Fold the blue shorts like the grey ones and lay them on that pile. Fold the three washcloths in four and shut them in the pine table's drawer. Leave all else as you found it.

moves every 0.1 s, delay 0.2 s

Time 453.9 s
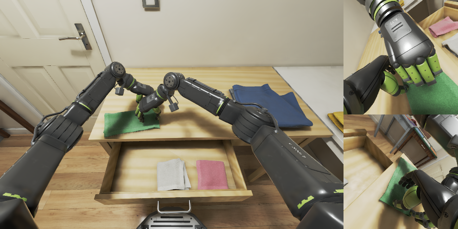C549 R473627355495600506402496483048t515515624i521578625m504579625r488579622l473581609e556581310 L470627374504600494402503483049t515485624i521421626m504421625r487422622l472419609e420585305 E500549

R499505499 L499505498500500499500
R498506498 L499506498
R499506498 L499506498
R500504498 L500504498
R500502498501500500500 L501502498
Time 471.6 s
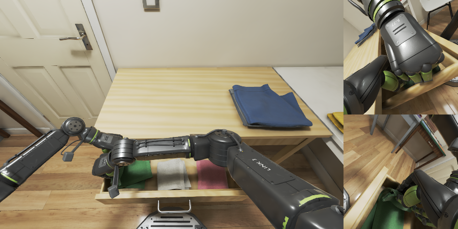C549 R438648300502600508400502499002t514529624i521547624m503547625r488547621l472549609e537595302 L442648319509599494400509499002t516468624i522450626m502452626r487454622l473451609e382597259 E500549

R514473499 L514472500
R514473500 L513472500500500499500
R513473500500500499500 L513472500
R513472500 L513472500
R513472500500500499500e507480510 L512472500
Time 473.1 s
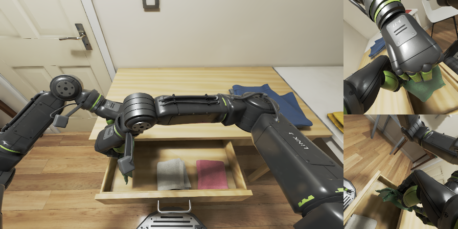C549 R458604302504600508400504499002t514529624i521547624m503547625r488547621l472549609e553570314 L461604321510599494401510499002t516468624i522450626m502452626r487454622l473451609e386590277 E500549

R500473508 L500473509
R498472513 L498473513
R496473517500500501500 L497473517
R495474521 L496474521500500501500
R495477524 L495477523
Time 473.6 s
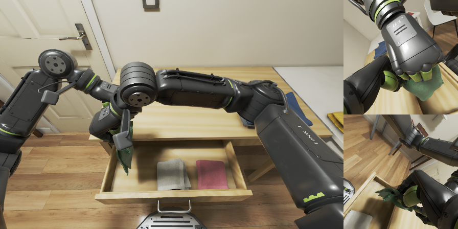C549 R458590306504600508400504499002t514529624i521547624m503547625r488547621l472549609e552562315 L461589325510599494401510499002t516468624i522450626m502452626r487454622l473451609e390584286 E500549

R494481525501500501500 L494481524
R494486525 L494486525500500501500
R495492524500501501500 L495492525501500502500
R495497524500501502500 L495497524501500502500
R495499525e496493500 L495499524500500502500
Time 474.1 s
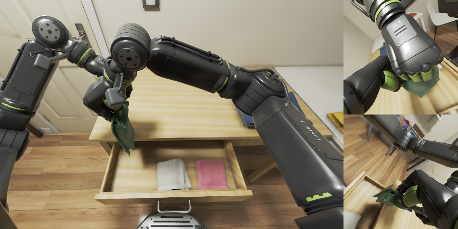C549 R455579319502600508400503499002t514529624i521547624m503547625r488547621l472549609e549556315 L458579338510599493400510499002t516468624i522450626m502452626r487454622l473451609e396576295 E500549

R495500526501500502500 L495500526500500502500
R495500527501500502500 L495500527501500502500
R494501527500500502500 L495500527501500502500
R495501526500500502500 L495501526501500502500
R496502524 L495502524501500502500
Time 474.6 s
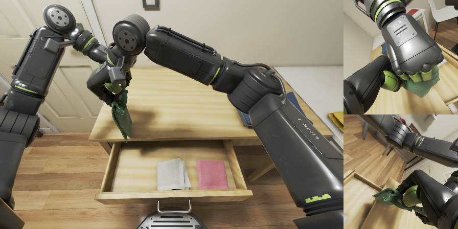C549 R451579335499600508400500499002t514530624i521547625m503547626r488547621l472549609e543554315 L454578354506600493400506499002t516468624i522450626m502452626r487454622l473451609e404570303 E500549

R497502519501500502500 L496501519501500502500
R498500512 L498501513
R500499506e505466500 L500500506e505495503
Le501496501
hold
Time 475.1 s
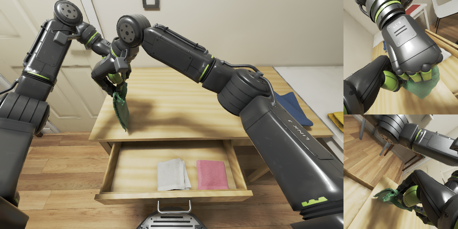C549 R448580345497600508400497499002t514530624i521547625m503547626r488547621l472549609e539555314 L451580365504600494400504500002t516468624i522450626m502452626r487454622l473451609e409565307 E500549

hold
hold
hold
hold
hold
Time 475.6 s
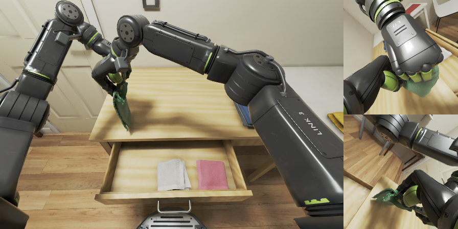C549 R448580346497600508400497499002t514530624i521547625m503547626r488547621l472549609e541546314 L451580365504600494400504500002t516468624i522450626m502452626r487454622l473451609e409564307 E500549

hold
hold
hold
hold
hold
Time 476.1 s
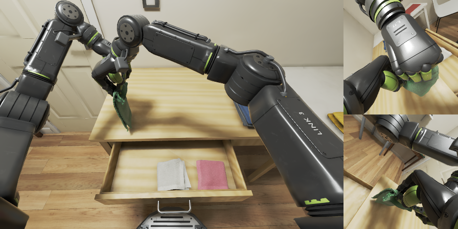C549 R448580346497600508400497499002t514530624i521547625m503547626r488547621l472549609e542546314 L451580365504600494400504500002t516468624i522450626m502452626r487454622l473451609e409564307 E500549

hold
hold
hold
hold
hold
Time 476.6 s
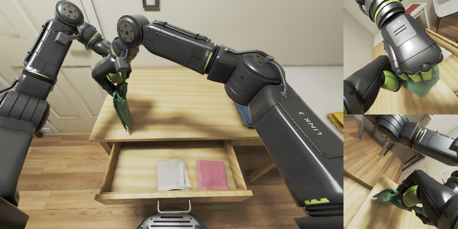C549 R448580346497600508400497499002t514530624i521547625m503547626r488547621l472549609e542546314 L451580365504600494400504500002t516468624i522450626m502452626r487454622l473451609e409564307 E500549

hold
hold
hold
hold
hold
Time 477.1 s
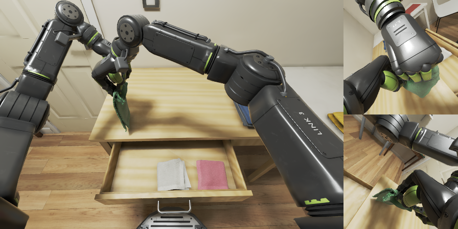C549 R448580346497600508400497499002t514530624i521547625m503547626r488547621l472549609e542546314 L451580365504600494400504500002t516468624i522450626m502452626r487454622l473451609e409564307 E500549

hold
hold
hold
R504502502500501499500 L504502501
R508506505e500499501 L508506504500499499500
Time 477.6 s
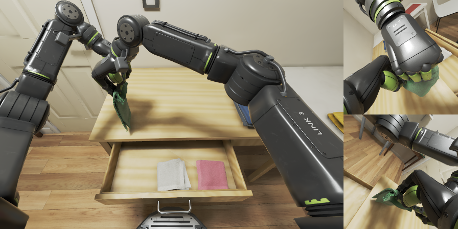C549 R448580346497600508400497499002t514530624i521547625m503547626r488547621l472549609e542546314 L451580365504600494400504500002t516468624i522450626m502452626r487454622l473451609e409564307 E500549

R513510507500500498500e506497500 L513510506499499498500
R517512508500500497500 L516513507500500497500
R518512506500500497500 L518513505500500497500
R518513503500500497500 L518512503500500497500
R519512501500500497500 L519511501501500497500
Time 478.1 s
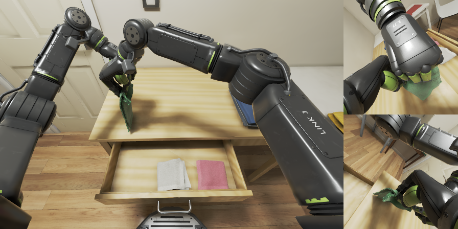C549 R453585349500600508400500500002t514530624i521547625m503547626r488547621l472549609e544545314 L456584368507600493400507499002t516468624i522450626m502452626r487454622l473451609e413566308 E500549

R520512500500500496500 L520511500501500497500
R521511500500500496500 L521511499500500497500
R521511499500500497500 L521511499500500497500
R521512499500500497500 L521511499500500497500
R521512499500500497500 L521511499500499497500
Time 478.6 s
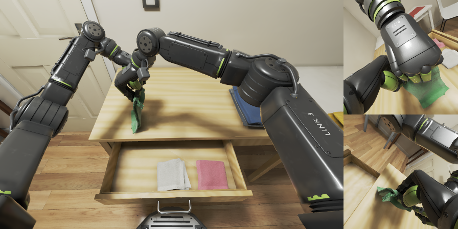C549 R463592351507599508400507500002t514530624i521547624m503547625r488547621l472549609e551548315 L466591369513599493401513499002t516468624i522450626m502452626r487454622l473451609e417571309 E500549

R520512499500500497500 L520512499500499497500
R520512499500500496500 L519512499501500496500
R519513499500500496500 L519513499501500496500
R518514499500500497500 L518513499500500497500
R518514499500500497500 L518514500500500497500
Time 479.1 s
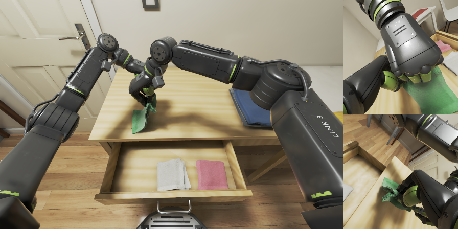C549 R474599351513599508401513500002t514529624i521547624m503547625r488547621l472549609e559551315 L477598370519598493402519498002t516468624i522450626m502452626r487454622l473451609e421577309 E500549

R518514499500500496500 L518514500500500496500
R518515499500500496500 L517515499500500496500
R517516499500500497500 L517514499501500497500
R517515500500500497500 L517515499501500497500
R517515499500500496500 L517515498500500496500
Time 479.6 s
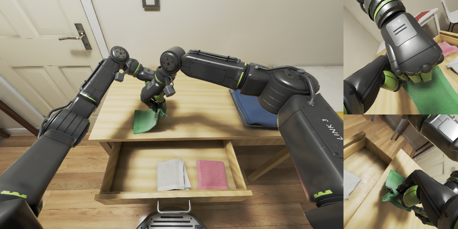C549 R485608351519598508402520499002t514529624i521547624m503547625r488547621l472549609e566555314 L488607370526596493403526499002t516467624i522450626m502451627r487454622l473451609e427583308 E500549

R518515499500500496500 L516515498500499496500
R517515499501500496500 L517515499500499496500
R516515498501500495500 L516514499500500496500
R516515498500500495500e504501499 L516514498501500495500
R515514499500500495500 L515513498501500495500
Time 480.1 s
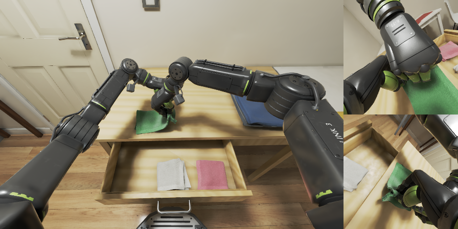C549 R494617351526596508404526500002t514529624i521547624m503547625r488547621l472549609e570558313 L497616370533594493406533498002t516467624i522449626m502451627r487454622l473451609e433588307 E500549

R513512499500500495500 L513512499500500496500
R511510498 L510509499500500497500
R508506499500501498500 L507506498500500497500
R504503499 L504502498
R501500499500500499500
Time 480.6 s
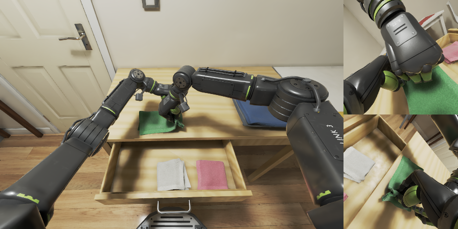C549 R501624351533594508406533499002t514529624i521546624m503547625r488547621l472549609e572559313 L504623370539592494408539499002t516467624i522449626m502451627r487454622l473451609e438590306 E500549

L500498499
hold
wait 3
R499499499 L499498498
hold
hold
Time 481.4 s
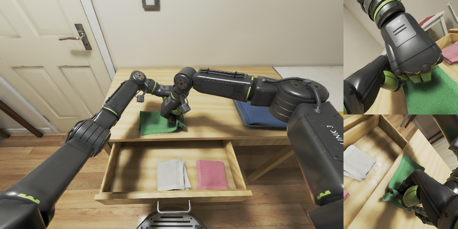C549 R502625351534594508406534500002t514529624i521546624m503547625r488547621l472549609e572560313 L505624370540591494409540499002t516467624i522449626m502451627r487454622l473451609e439591306 E500549

hold
Rt505533487i498485493m502494496r499503501l500502501 Lt503467485i497520491m503509494r500497500l499498500
R501498499t503515495i500503500m500509500r499512502l497512502 L501499499t501484494i499504498m502497498r500489501l498489501
Rt501494500i500524502m500523502r498530502l498522501 L501498499t500504499i499486500m502482499r499480501l497480501
Rt501485501i500528501m499532502r499529501l501523499 L501497499501500500500t499513500i499481500m501483499r500479500l500479500
R500498499t501480501i499524499m500524499r501518499l502518498 Lt499516501i499482499m502486498l501488499
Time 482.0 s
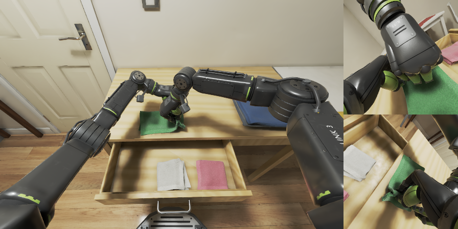C549 R502625351534594508406534500004t514530624i521548625m505550625r487551622l471553610e572560313 L505624370540591493409540499003t516466624i521448626m502449627r487450622l472448610e439591306 E500549

R500498499501499500500t500489500i500513499m500510498r502506498l502510499 L500498498t499511501i500489499m501490499r501492499l501493499
R500497499t500497500l501506499 L500498498t500503500i500497499m500495500l501496499
Ri500501500 L500497499
R500497499 L500497499t500499500
R500497499 L500496498
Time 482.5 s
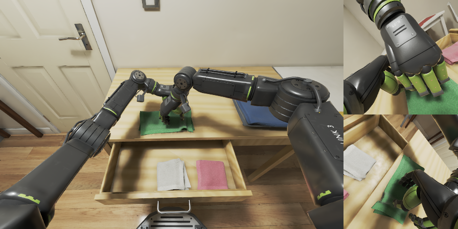C549 R502624351534594509406534499050t515514624i521579625m504579625r488579622l472580609e572559313 L505623370541591494409541499038t515480624i521427625m504427625r488428622l472426609e438591306 E500549

R500494499500500502500 L500494498500500502500
R500491499500500504500 L500491498500500504500
R500488499500500505500 L500486498500500505500
R500486498500500506500 L500485498500500505500e496489506
R500486498500500506500 L499487498500500505500
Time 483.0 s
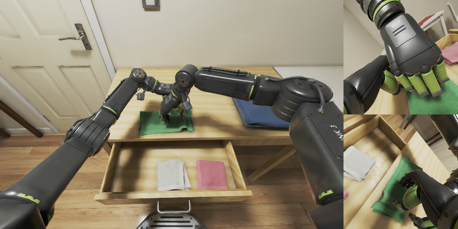C549 R502622351531595508405531499049t515515624i521579625m504579625r488579622l472581609e575559312 L505620370537593494407537499037t515479624i521427625m504427625r488427622l472425609e438589307 E500549

R500487497500500505500 L498490498500500506500
R504490497500500505500 L496494495500500506500
R510492496500501505500 L493497492501499505500
R518493494500501505500e521499492 L488499488500498505500
R524494493500501504500 L484499485500498505500
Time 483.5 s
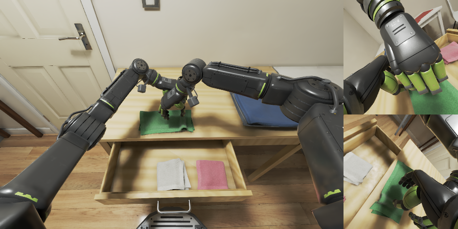C549 R502616350522597509402522499049t515515624i521579625m504579625r488579622l472581609e579558311 L504615369528596494404528499037t515479624i521427625m504427625r488427622l472425609e435586308 E500549

R530494493500500504500 L481499482500499505500
R532495492499500505500 L478500480500499505500
R532495493499501505500 L477500479500499505500
R531496495500502505500 L476501478500499505500
R524497494500501504500 L478500481500499504500
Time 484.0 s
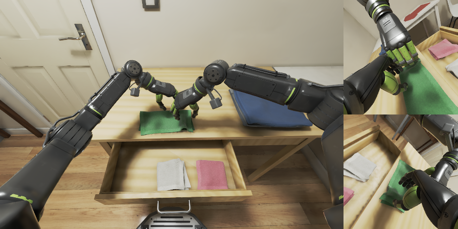C549 R515613347513599508401513499049t515515624i521579625m504579625r488579622l474582609e594559303 L495615362519598496402519496037t515479624i520427625m504427625r488427622l472425609e424590304 E500549

R518498495499500504500 L480499483500499504500
R513499497499500504500 L481501485500499504500
R509499498500500503500 L483502486500499503500
R506499499500500502500 L484504487500499502500
R505499499500500503500e505498496 L485506487500499502500
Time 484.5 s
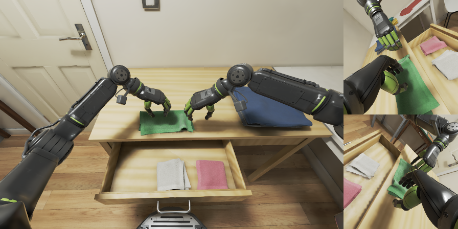C549 R527612345504600507400504501049t515515624i521579625m504579625r488579622l473581609e605562295 L483616352510599496401510493037t515479624i521427625m504427625r488427622l472425609e411592298 E500549

R505499499500500503500e504500496 L485507488500499503500
R504498498500500503500e504501496 L485508488500499503500
R503499499500500503500e503501497 L486508489501499502500
R502500498500500502500e502505497 L487510489500499502500
Re501504498 L492505494
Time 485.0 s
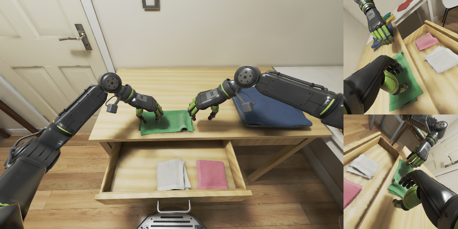C549 R530612345499600508400499501049t515515624i521579625m504579625r488579622l473581609e608562292 L474620346506600497401505491037t515479624i521427625m504427625r488427622l472425609e403594292 E500549

hold
hold
hold
L501501499
L501505499501500500500
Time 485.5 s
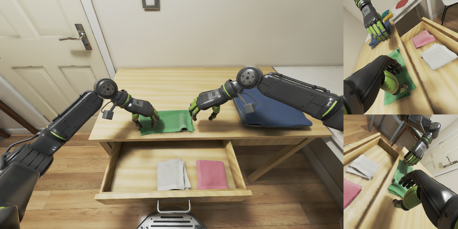C549 R530612344497600508400497501049t515515624i521579625m504579625r488579622l473581609e609563291 L471623343504600497401504490037t515479624i521427625m504427625r488427622l472425609e400595289 E500549

L501509499502500500500
L502511499
L502511498501500501500
L502509498502500501500
L501506499
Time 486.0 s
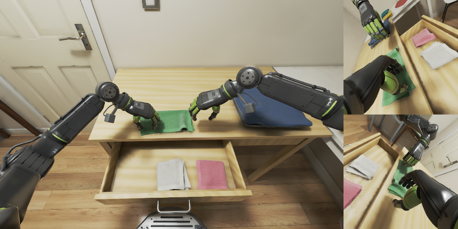C549 R530612344497600507400497501049t515515624i521579625m504579625r488579622l473581609e609563291 L472627343504600499401504491037t515479624i521427625m504427625r488427622l472425609e401597288 E500549

L500505499
hold
hold
hold
L500500500
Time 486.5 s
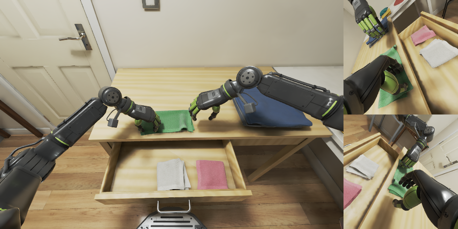C549 R530612344497600507400497501049t515515624i521579625m504579625r488579622l473581609e609563291 L472631343503600500400503491037t515479624i521427625m504427625r488427622l472425609e401598287 E500549

L500502500
L500503500500500499500
L500503500
L500503500
L500502500
L500501500
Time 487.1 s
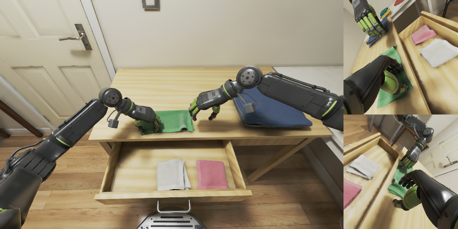C549 R530612344497600507400497501049t515515624i521579625m504579625r488579622l473581609e609563291 L472632344504600500401504491037t515479624i521427625m504427625r488427622l472425609e401599286 E500549

hold
L500500499
hold
hold
L500501499
hold
L500502499
Lt500499500
Lm501500501
L500502499t500499501
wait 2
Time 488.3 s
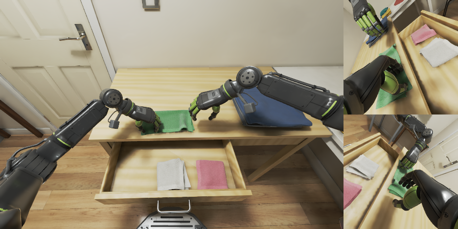C549 R530612345497600507400497501049t515515624i521579625m504579625r488579622l473581609e609563291 L472633344504600501401504490036t515479624i521428625m504428625r488427622l472425609e402599287 E500549

Lt500499500m500499500
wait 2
L500503499t500492499i500504500m499504500r500505500l500506500
L502503499t500493499
L503502499i500504500m500505500r500505500l500506500
L502502499t500496500i500504500m500504500r500505500l500505500
L502502499t500496500i500504500m500504500r500505500l500505500
L502502499i500504500m500504500r500505500l501505500
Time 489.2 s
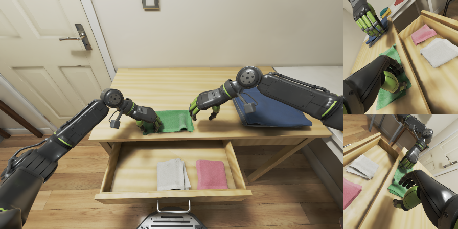C549 R530612345497600507400497501049t515515624i521579625m504579625r488579622l473581609e609563292 L473633344504600501401504491027t515474624i521432625m504432625r488432622l472431609e402599287 E500549

L502502499t500496500i500504500m500504500r500505500l501505500
L502502499t500496500i500504500m500504500r500505500l500505500
L502502499t500495500i500504500m500504501r500505500l500504500
L502502499t501495500i500504500m500504501r500506500l500505500
L502503499t501495500i500504500m500504500r500506500l500505500
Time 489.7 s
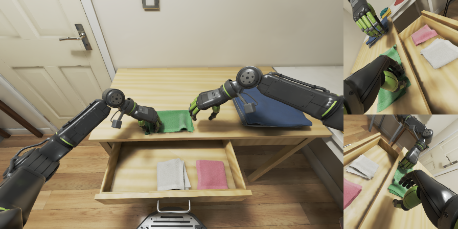C549 R530612345497600507400497501049t515515624i521579625m504579625r488579622l473581609e609563291 L475633344504600500401504491017t514470624i521438625m504438625r488440622l473439609e403599287 E500549

L502503499t501494500i500505500m500505500r500506500l500505500
L502502499t500494500i500505500m500505500r500506499l500505500
L503503499t500493499i500505500m500505500r500506499l500505500
Li500505500m500505500r500505499l500505500
Lt500497499i500506500m500505500
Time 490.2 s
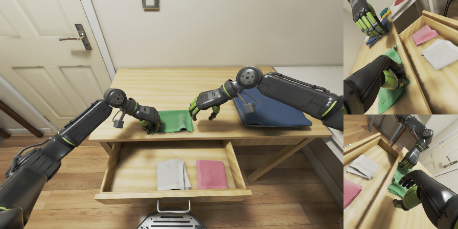C549 R530612345497600507400497501049t515515624i521579625m504579625r488579622l473581609e609563291 L476633344504600501401504491006t515465625i521444626m504444625r487448622l472446609e404599288 E500549

Lt500496499i500506499m500501500r500502500
L499503499t501487497i500505498m500503499
Lt503472490i499511495m501506497
Lt504460482i498518491m501510495
Lt505459479i498521490m501511494
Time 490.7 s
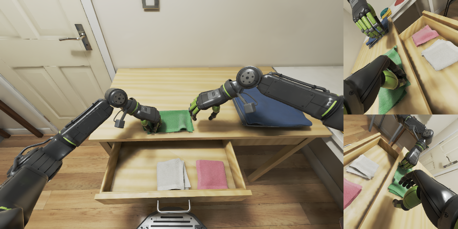C549 R530612345497600507400497501049t515515624i521579625m504579625r488579622l473581609e609563292 L477633345504600501401504491004t515466626i521449626m504447626r487452622l472451609e404600288 E500549

hold
Lt505460479
L499500498
L499494498t505460479
L499488499
L499485500
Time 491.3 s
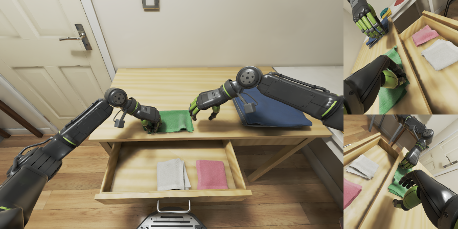C549 R530612345497600507400497501049t515515624i521579625m504579625r488579622l473581609e609563291 L477633344504600500401504491001t515463625i521448626m504446626r487452622l472451609e404599288 E500549

L499484501
L499484501
L498486501500500501500
L498488502500500503500
L499489503500501505500
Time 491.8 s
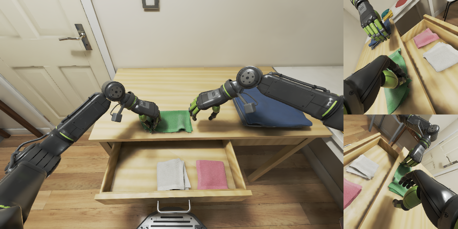C549 R530612344497600507400497501049t515515624i521579625m504579625r488579622l473581609e609563291 L476625345504600500401504491001t515463625i521448626m504446626r487452622l472451609e404597290 E500549

L499489504499502507500
L498490505499503508500
L498491506500503508500
L498493506500503509500
L497495506500503509500i498521490
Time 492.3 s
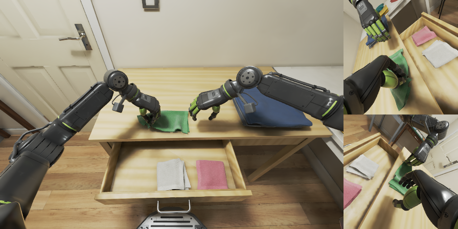C549 R530612344497600507400497501049t515515624i521579625m504579625r488579622l473581609e609563291 L475620348491600499401491494001t515463625i521448626m504447626r487452622l472451609e407591297 E500549

L497499506500503508500
L497503506500503508500
L498507505500504508500
L498510505500504507500
L498509504501503505500
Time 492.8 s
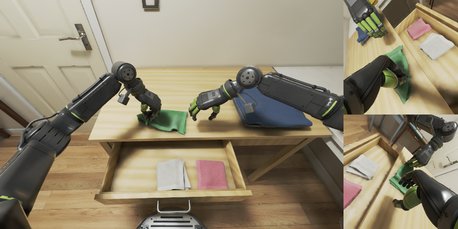C549 R530612344497600507400497501049t515515624i521579625m504579625r488579622l473581609e609563291 L473620351477597500403477500001t515463625i520448626m504447626r487452622l472451609e412587301 E500549

L498508503501502504500
L499506501500501503500
hold
L500499499
hold
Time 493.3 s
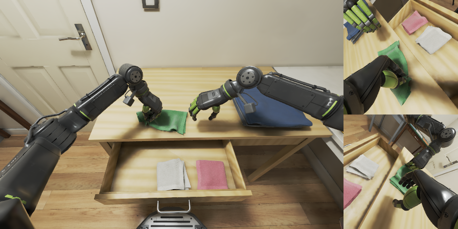C549 R530612344497600507400497501049t515515624i521579625m504579625r488579622l473581609e609563291 L472624353469595501405469504000t515463625i520448626m504447626r487452622l472451609e415586303 E500549

hold
L497494499
L495489499
L494484498
L494483497
L495485496
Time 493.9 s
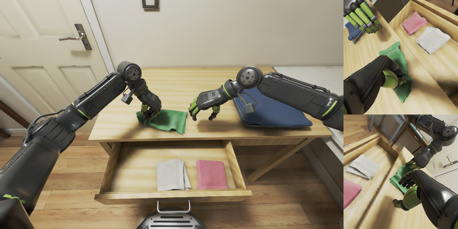C549 R530612344497600507400497501049t515515624i521579625m504579625r488579622l473581609e609563291 L471620353469595501405469504000t515463625i520448626m504447626r487452622l472451609e414584303 E500549

L496488495
L497492494499500500500
L499496493498499500500
L500501490496497501500
L501503487494495502500
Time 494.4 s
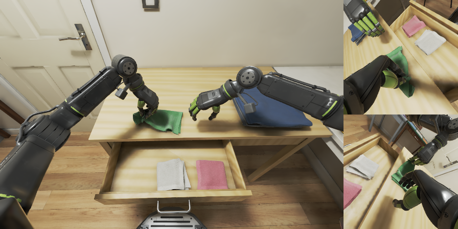C549 R530612344497600507400497501049t515515624i521579625m504579625r488579622l473581609e609563291 L469615351469595500405469504000t515463625i520448626m504447626r487452622l472451609e412583303 E500549

L503505487494495502500
L504506489495496502500
L504508491
L504509493
L504509495
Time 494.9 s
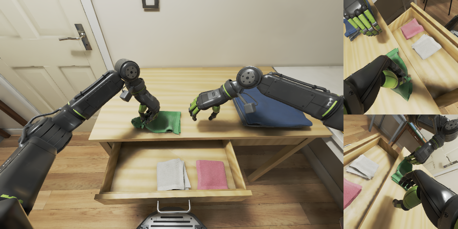C549 R530612344497600507400497501049t515515624i521579625m504579625r488579622l473581609e609563291 L471619345466593489406466500000t515463625i520448626m504447625r487452622l472451609e413585303 E500549

L504510496
L504508497
L503506498
L501503499
hold
